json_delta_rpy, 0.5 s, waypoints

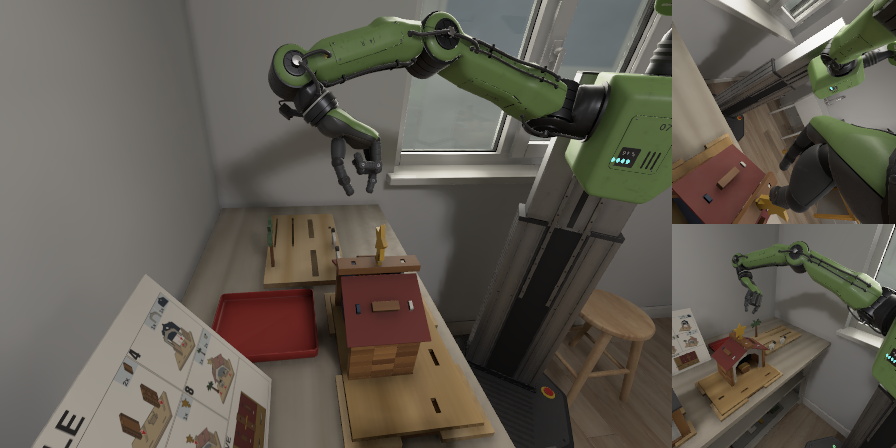R 466 -467 322, 29 33 -90, -75 66 0, 13, tips 15 27 124, 16 66 126, 6 43 74, -10 40 66. Base. Camera 946 -275 536, -78 -38 -50, -46 89 4

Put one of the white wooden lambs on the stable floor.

{"arm": {"position": {"x": -0.8, "y": -1.1, "z": 0.0}, "rotation": {"roll": 0.1, "pitch": -0.1, "yaw": 0.0}, "thumb": {"thumb_x": 0.1, "thumb_y": 0.0, "thumb_z": 0.0}, "index": {"index_x": -0.1, "index_y": 0.3, "index_z": 0.0}, "ring": {"ring_x": 0.0, "ring_y": 0.0, "ring_z": 0.1}}, "base": {"forward": 0.0, "left": 0.0, "turn_left": -12.6}}
